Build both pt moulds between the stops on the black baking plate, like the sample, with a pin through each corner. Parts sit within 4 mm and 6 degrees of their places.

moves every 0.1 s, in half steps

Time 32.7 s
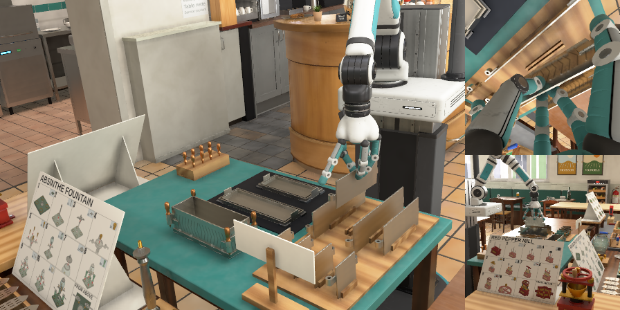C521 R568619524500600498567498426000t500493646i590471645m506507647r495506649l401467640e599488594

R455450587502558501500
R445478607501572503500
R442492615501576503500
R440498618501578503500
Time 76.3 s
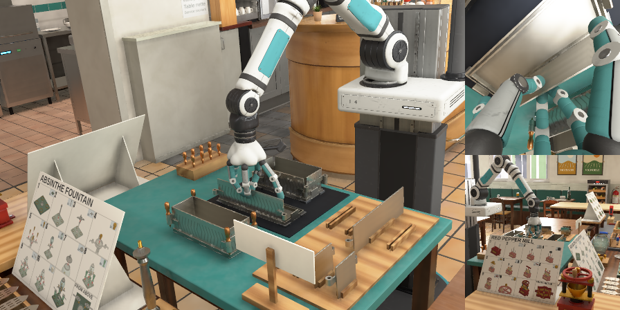C521 R501642550498600497430497429005t500492647i589471645m506509648r492509648l411471645e561507592

Rt500497499m501502499r499502499
Rt500493499i508497496m503505499r498504499l492497496
Rt500493500i513496492m503504499r499503499l485495491
Rt500498501i513496492m501501500r501500500l484495490
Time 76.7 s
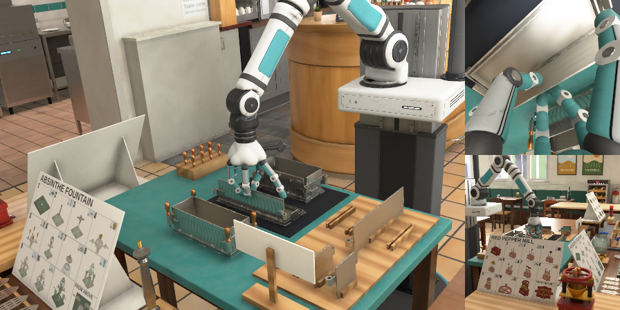C521 R501642550498600497430497429014t500485646i597468640m509513647r491512646l401468640e561507592

R501486503t500497501i513496491m502501500r499502500l486496490
R501470503t500497501m502502500r498502500l491497493
R504454500i507498495l493498494
R509442496500496500500t500498500i506498496
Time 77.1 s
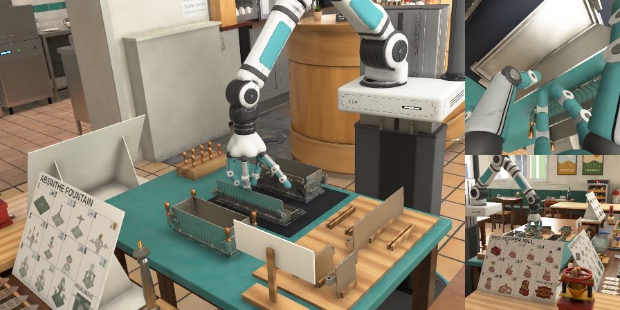C521 R501635550498600497430497428019t500483647i609465633m511514647r489514646l390464631e563504594

R536454484500480500500i505498496
R570478468500460500500l498499499
R597494454502444501500
R612498445502436501500
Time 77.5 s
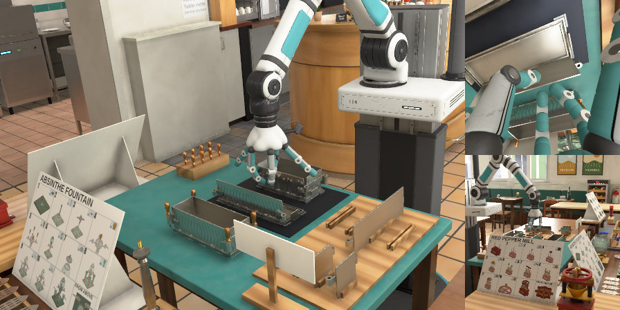C521 R518631541498600497458497409020t500482647i613463629m511514647r489514647l387463629e572498593

R619500445503432499500
R619500445501432498500
R619500445500432500500
R619500445500432500500
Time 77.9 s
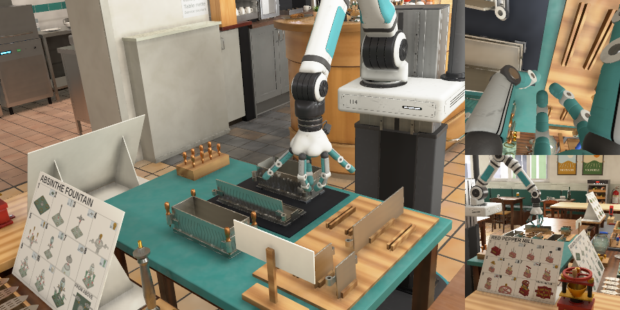C521 R545631528499600498510499401020t500482647i613463629m511515647r489514647l387463629e584495588

R618500444501432498500
R618502444501432498500
R614502446499434497500
R608500452499438497500
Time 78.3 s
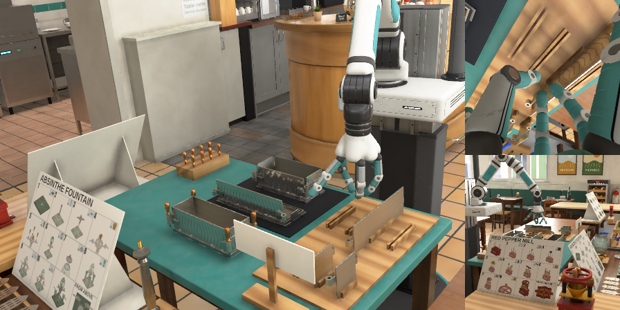C521 R570632516500600499558499419020t500482647i613463629m511515647r489514647l387463629e595495583

R582498464499454497500
R546498479499474497500
R519498493499488497500
hold
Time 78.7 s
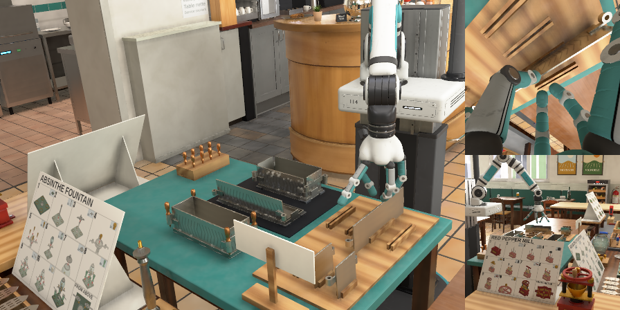C521 R580632511501600500572499431020t500482647i613463629m511515647r489514647l387463629e600495580

hold
R499498502
hold
R499502502
R498514503
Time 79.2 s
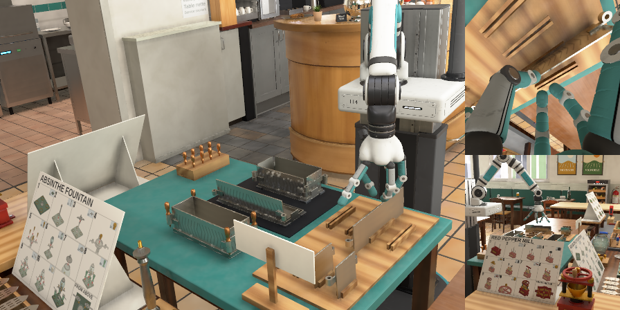C521 R580632511501600499572499431020t500482647i613463629m511515647r489514647l387463629e599496579

R500526504t500502500m498497500r502498500
R501532503t500505500m496495500r503496500
R499530502r503496500
R501524503t500505500m496495499r503496500
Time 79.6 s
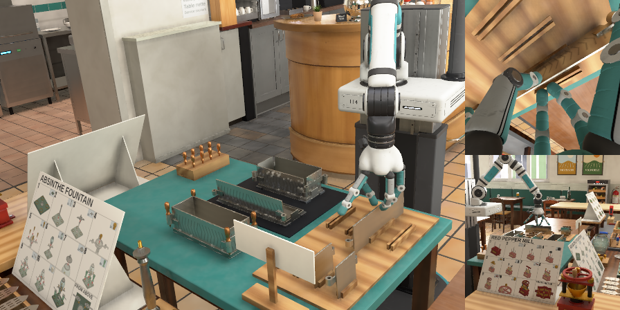C521 R580639511501600499572499431012t500486647i613463629m508511647r491511647l387463629e598499575

R501518503t500505500m496495499r504496500
R500512504t500505500m496495500r504496500
R500506504t500505500m496495502r504495500
Rt500502500m496495501r505494501
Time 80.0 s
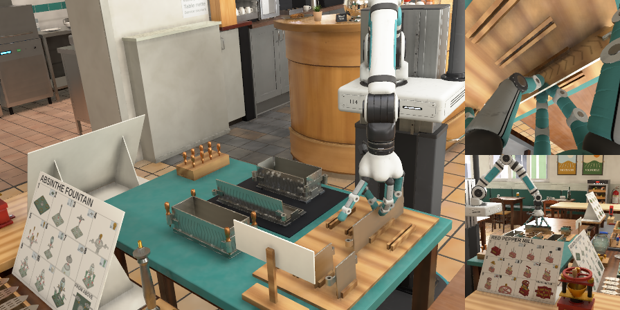C521 R580642511501600499572499431004t500491647i613463629m506508649r493508648l387463629e598500574

Rt500504497m496495495r504495496l501501501
Rt500510493i497501503m492491490r508491491l504502504
Rt500516489i493502506m489488487r510489487l506502505
Rt500515490i493503506m490488489l506502505
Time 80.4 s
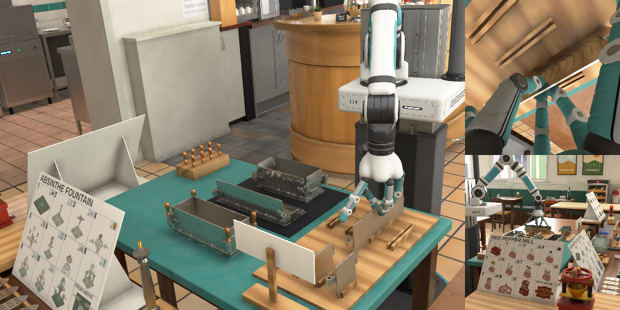C521 R580642511501600499572499431001t500492646i610464632m506506648r494506647l390465632e598500574

R499496502i493502505m490487490r510488491l506502505
R498494503t500513492i494502505l506502505
Ri494502504l506502505
Ri494502504l506502504
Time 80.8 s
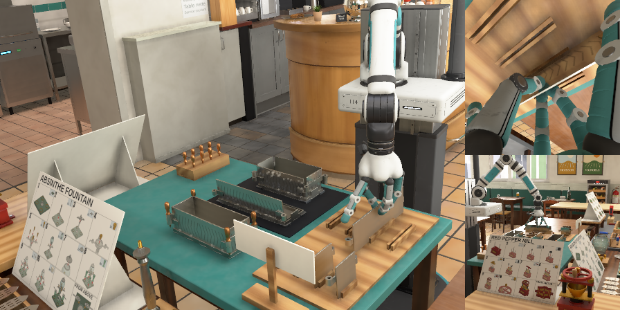C521 R580642511501600499572499431001t500492646i602467638m506506647r494506647l397467638e598500574

hold
Rt500514492i494502504
Ri494502503l504501502
R499488502l505501503
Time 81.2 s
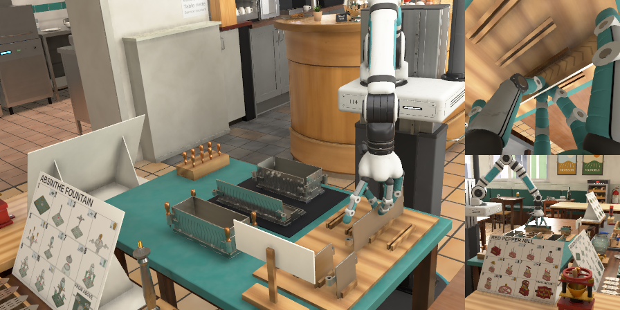C521 R580642511501600499572499431001t500493646i595469643m506506648r494506647l402469641e598500574

R499474502
R497442505500502500500i496501502m489487490r510488490l504501502
R494408510500506500500
R471402524499520502500
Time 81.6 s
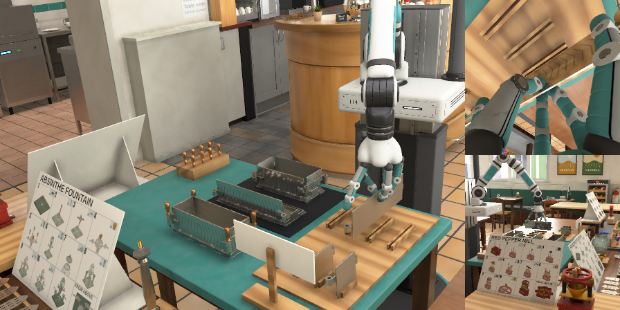C521 R579630512501600499571498429000t500493646i590471645m506507648r494507647l408470644e599494581

R444420545501536503500l502501501
R418450564502552501500
R402478573500564500500
R396494579501568503500
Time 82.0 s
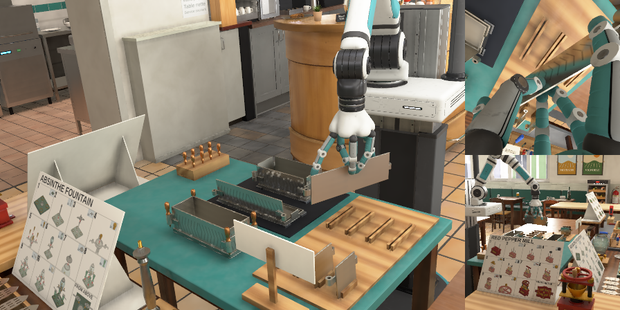C521 R562618524500600499540499408000t500493646i589471645m506507648r494507647l409471645e597488594

R396498579501568503500
R398498580500568504500
R397498582500570504500
R395502581498570503500
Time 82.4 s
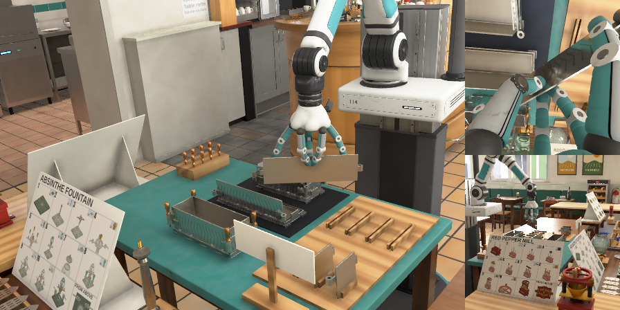C521 R542618540497600499494499400000t500493646i589471645m506507648r494507647l409471645e590487600

R395510581498568503500
R400534577498566503500
R406564571498562503500
R428566554501546503500
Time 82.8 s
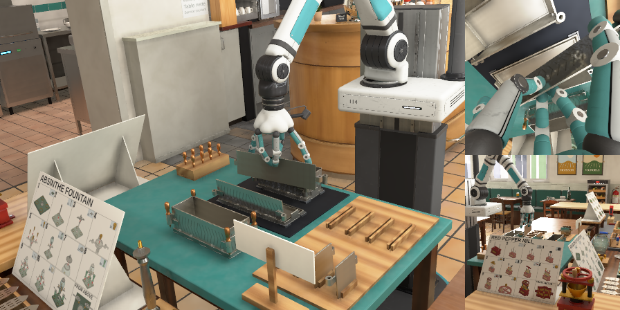C521 R517626559496600499441496419000t500493646i589471645m506507648r494507647l409471645e578491602

R458546533501528503500
R483524515
R497508505499504502500
R502500501
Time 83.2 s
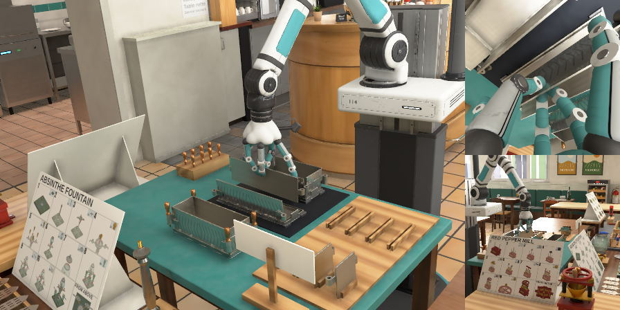C521 R511633563495600499431496428000t500493646i589471645m506507648r494507647l409471645e572495601

hold
hold
hold
hold
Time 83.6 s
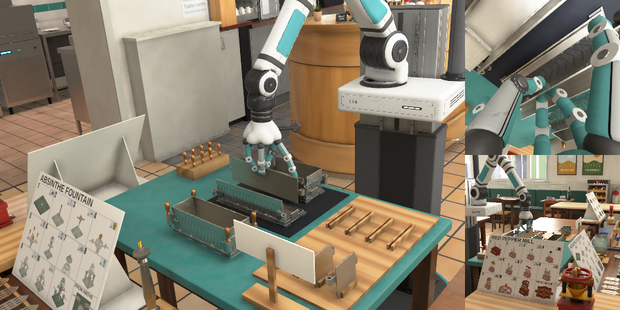C521 R511633563495600499431496428000t500493646i589471645m506507648r494507647l409471645e572495601

R502500501
hold
R502498501
hold
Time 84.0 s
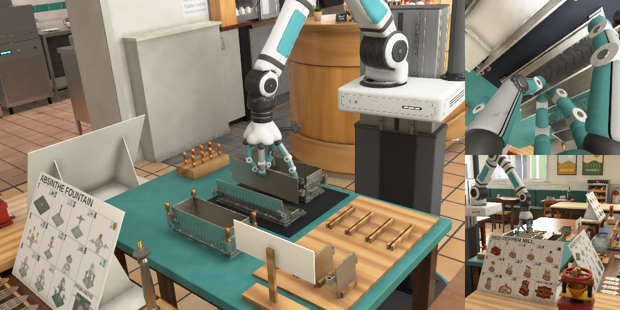C521 R512633563495600499431496428000t500493646i589471645m506507648r494507647l409471645e572495601

hold
R505508503506500499500
R510520504509502496500
R508520503
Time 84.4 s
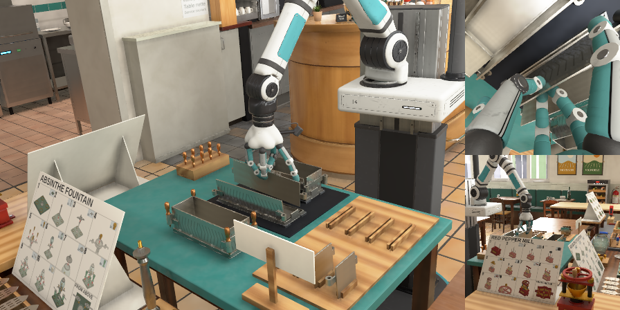C521 R513637563496600504430500428000t500493646i589471645m506507648r494507647l409471645e571496599

R502514504
R501512503
R503512502
R506510501496500502500
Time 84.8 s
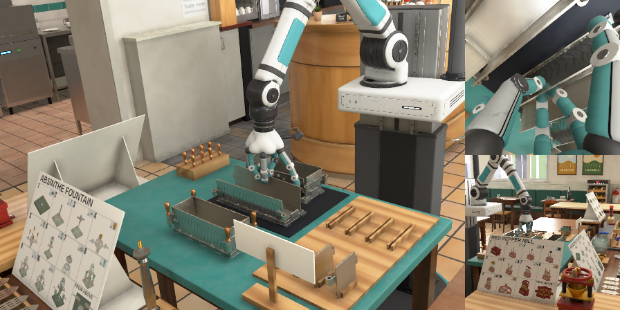C521 R513640563496600503430500428000t500493646i589471645m506507648r494507647l409471645e569498598

R509506501495500504500
R509504501494500506500
R508504503492500505500
R502504504493500500500
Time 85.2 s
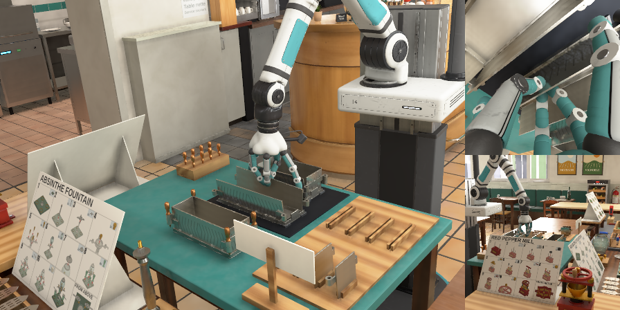C521 R515641563493600498430494429000t500493646i589471645m506507648r494507647l409471645e570497598

R500506504493500496500
R497506505494500494500
R498504503m489488490r511488490l501500500
R501502503
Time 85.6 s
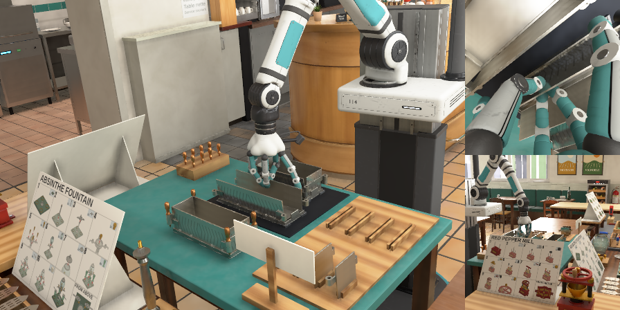C521 R514643564496600495430494429000t500493646i589471645m506507648r494507647l410471645e568498599

hold
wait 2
Rt500507496m494494495r506494495
R501498503t500499500m500499500r500499500
Rm500501500r499500500
